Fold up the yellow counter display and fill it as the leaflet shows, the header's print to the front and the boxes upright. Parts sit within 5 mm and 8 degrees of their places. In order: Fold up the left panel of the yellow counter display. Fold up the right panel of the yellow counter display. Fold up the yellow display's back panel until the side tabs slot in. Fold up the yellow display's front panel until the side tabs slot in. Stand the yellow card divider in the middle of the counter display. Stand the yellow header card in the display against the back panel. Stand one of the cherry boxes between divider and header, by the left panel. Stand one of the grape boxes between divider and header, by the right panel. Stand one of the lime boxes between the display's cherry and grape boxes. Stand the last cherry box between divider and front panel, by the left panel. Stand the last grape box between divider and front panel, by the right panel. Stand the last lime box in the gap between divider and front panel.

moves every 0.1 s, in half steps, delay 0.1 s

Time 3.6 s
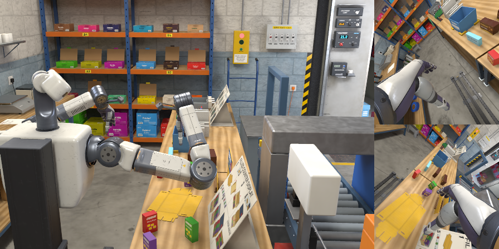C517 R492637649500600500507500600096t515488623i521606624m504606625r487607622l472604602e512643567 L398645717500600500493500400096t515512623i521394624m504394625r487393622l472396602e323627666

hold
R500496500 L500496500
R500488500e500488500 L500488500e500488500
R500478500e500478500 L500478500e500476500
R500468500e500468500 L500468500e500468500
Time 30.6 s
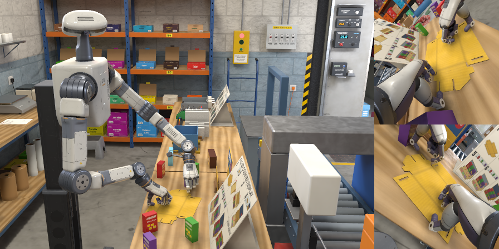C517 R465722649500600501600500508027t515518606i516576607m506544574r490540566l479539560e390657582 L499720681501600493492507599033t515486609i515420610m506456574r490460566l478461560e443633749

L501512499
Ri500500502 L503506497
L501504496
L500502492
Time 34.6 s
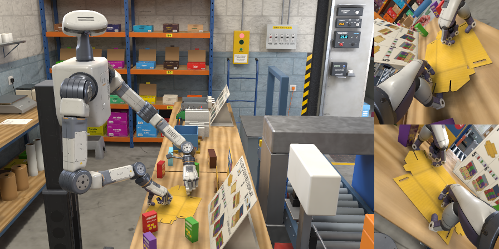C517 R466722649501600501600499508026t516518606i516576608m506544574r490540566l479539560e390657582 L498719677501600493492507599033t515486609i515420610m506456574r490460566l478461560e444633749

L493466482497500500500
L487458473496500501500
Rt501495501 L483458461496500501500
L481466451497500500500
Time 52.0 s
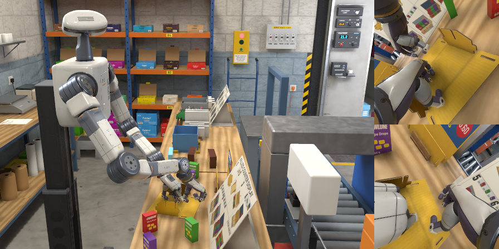C517 R506716644487599496593514534032t515514608i516579609m506544574r490540566l479539560e438641577 L479722659501600499418501557027t515482606i516424607m506456575r490460566l478461559e417651740

R504506499 Li500501501
Lt502501501
Li500501502
hold
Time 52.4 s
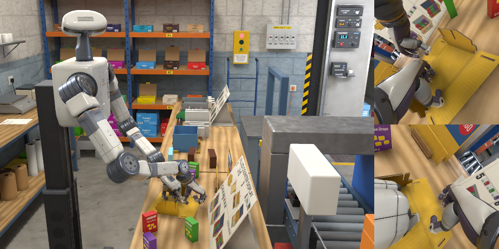C517 R506717644487599496593514534032t515514608i516579609m506544574r490540566l479539560e438642577 L480722658500600500418501557027t515482606i516424607m506456575r490460566l478461559e417651740

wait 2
Li500500502
R506504497
hold
Lt502500501
hold
Li500498502
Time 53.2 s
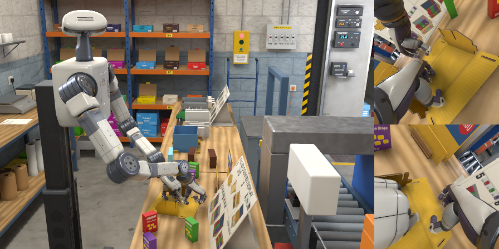C517 R506717644487599496593514534032t515514608i516579609m506544574r490540566l479539560e438642577 L480722658501600499418501557026t516482606i516426607m506456575r490460566l478461559e417651740

R504508499
R506520500499500501500
R506526500 Lt501501501i499497502
R503522500 Lt501502501
R500514500
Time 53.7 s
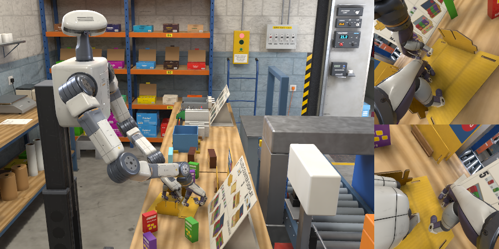C517 R506721644487599495593514534032t515514608i516579609m506544574r490540566l479539560e438642579 L480722658501600499418501557026t516481606i516425607m506456575r490460566l478461559e417651740

R496508501
R490506502500500500500 Li499496503
R486506503
R485506504 Lt501502501
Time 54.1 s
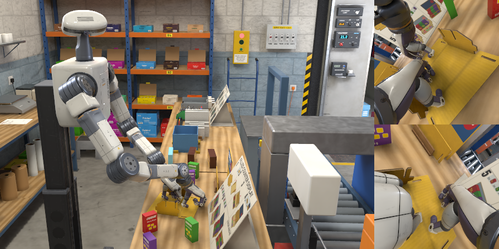C517 R505721644488599495593513534033t515514608i515582609m506544574r490540566l479539560e437643578 L480722658501600499418501557026t516482606i516425607m506456575r490460566l478461559e417651740

R486502506 Li499495503
R489500506i501494500 Lt501502501
R492496506i501492499
R493490507i502490498 Li499494503
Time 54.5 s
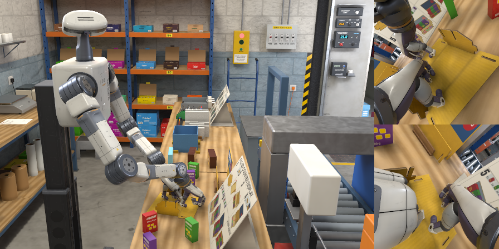C517 R504720644488599495593513533036t515514608i514586610m506544574r490540566l479539560e436643577 L480722658501600499418501557026t516482606i516426607m506456575r490460566l478461559e417651740

R490484507i502488498
R489482509i502487497 Li499493503
R487480507i502486497
R485478510i503484496
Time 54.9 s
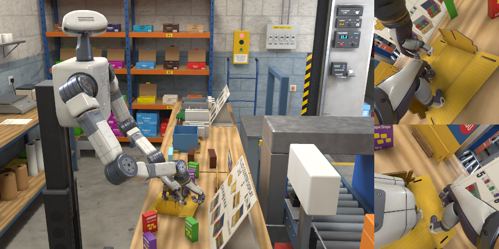C517 R503717644488599495593513533036t515514608i514586610m506544574r490540566l479539560e436643576 L480722658500600499418501557026t516482606i516426607m506456575r490460566l478461559e417651740

R482474510i503483496e500494486 Li499492503
R476476510i503483496e500494486 Lt501503501
R473482510i503484496
R480486506i502485496
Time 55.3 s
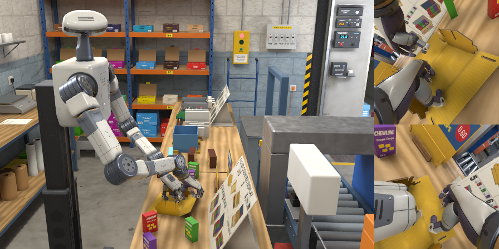C517 R501710645488599495594512533033t515514608i515581608m506544574r490540566l479539560e436641573 L480722658501600499418501557026t516482606i516425607m506456575r490460566l478461559e417651740

R496488501i502486497 Li499492503
R514504494
R539524488i499507503
R539546491i498511504
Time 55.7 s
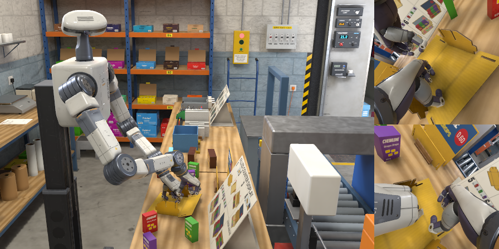C517 R502709645487599495593514534026t515514608i518567605m506544574r490540566l479539560e437641574 L480722658501600499418501557026t516482606i516424607m506456575r490460566l478461559e417651740

R525554494i498511503
R511544497
R504524499
R503510500
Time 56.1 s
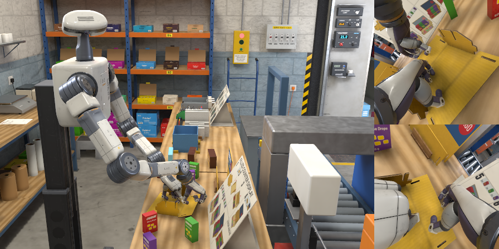C517 R506718644487599495593514534032t515514608i516579609m506544574r490540566l479539560e438642578 L480722658501600499418501557027t516482606i516423607m506456575r490460566l478461559e417651740

Li499494503
Li498494503
hold
R504502499 Li498495504
R497506500
R485510504
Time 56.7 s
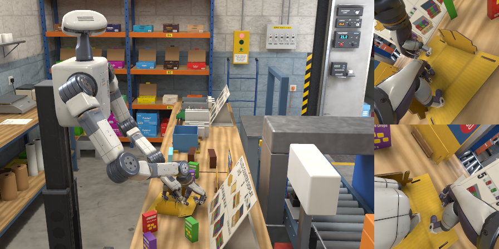C517 R506718644487599495593514534032t515514608i516579609m506544574r490540566l479539560e438642578 L480722658501600499418501557027t516482606i516424608m506456575r490460566l478461559e417651740

R477502503 Lt502503501
R477480495
R476466488
R471464483 Lt503502501
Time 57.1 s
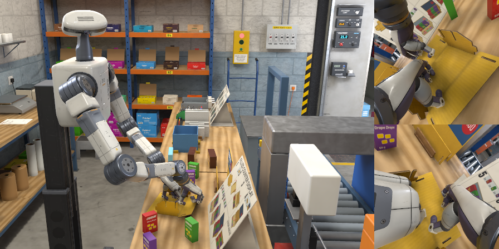C517 R501716644487599495593514534033t515514608i515581609m506544574r490540566l479539560e434643574 L480722658501600499418502557027t516483607i516424608m506456575r490460566l478461559e417651740

R469468481e487492459 Li499494503
R469474483i500496499
R470480490i501495499
R470486499
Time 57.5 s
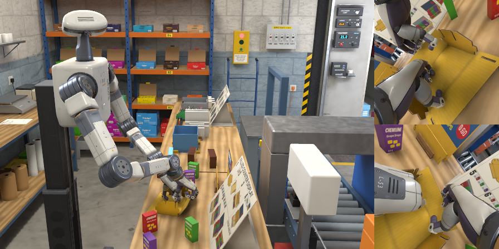C517 R494709640487599495593514534034t515514608i515582609m506544574r490540566l479539560e431642566 L480722658501600499418502557027t516483607i516424608m506456575r490460566l478461559e417651740

R473492505i501494499
R476496507i501494498 Lt503501501
R477498506i501493498
R482500504 Li499494502
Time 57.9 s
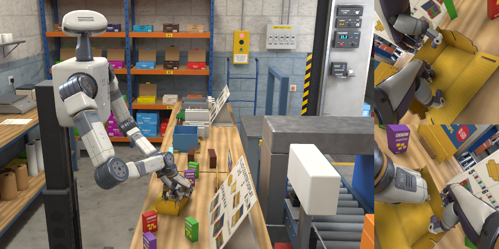C517 R488707641487599495593514534033t515514608i516581609m506544574r490540566l479539560e428642565 L480722658501600499418502558027t516483607i516424608m506456575r490460566l478461559e417651740

R490502504
Ri501492499 Li498494502
hold
hold
R504504501t500495507i501495507 L496504504i498495503e503496503
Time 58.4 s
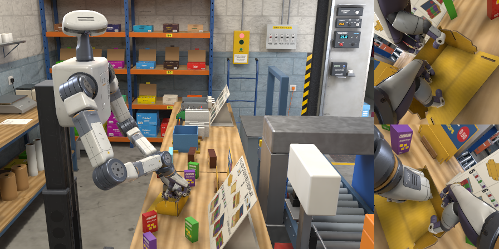C517 R487707641487599495593514534033t515514608i515582609m506544574r490540566l479539560e428643565 L480722658501600499418501558027t516482606i516423607m506456575r490460566l478461559e417651740

R511502500i501496508 L492486503e502494510
R514500500499492504500i500499508 L472480498t501501500i499497502
R513498501496484507500i500503502 L443484492t498499499i500502499
R507494504494482509500i499505499 L428494491i501505498
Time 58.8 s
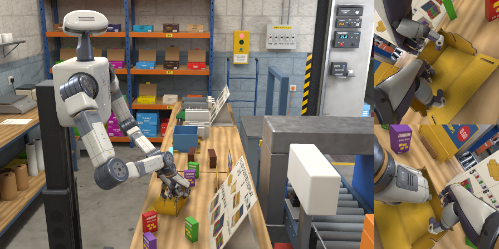C517 R489707641485599494591516537037t515509615i516579618m506544574r490540566l479539560e431641565 L475719658500600500418500557031t519484607i515419610m506456575r490460566l478461559e414651742

R506494503493480510500 L429500492i501505498
R509496503494480511500 L439506494
R510498504496482510500 L452508495
R509498503494482509500i500501500 L473510496
